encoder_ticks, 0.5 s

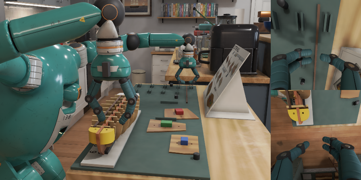R joints 114 108 -69 98 108 -103 20, 436 -465 167, 2 1 -100, 100 0 2, 34, tips 0 -26 145, 12 25 146, -12 25 147. L joints 113 75 -85 53 -77 91 3, 614 473 50, 0 0 -100, 100 0 0, 18, tips 0 18 130, 12 -17 131, -12 -17 131. Torso joints 381. Base. Camera 597 -1110 384, -16 96 -23, 99 16 0
3345,3278,1263,3163,3280,871,2271,34,0,-26,145,12,25,146,-12,25,147,3331,2904,1083,2653,1167,3078,2080,18,0,18,130,12,-17,131,-12,-17,131,381,0,0,2048

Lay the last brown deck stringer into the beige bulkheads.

3345,3278,1264,3164,3280,870,2273,34,0,-26,145,12,26,146,-12,25,147,3330,2903,1083,2651,1167,3078,2078,18,0,18,130,12,-16,131,-12,-16,131,381,0,9,2048
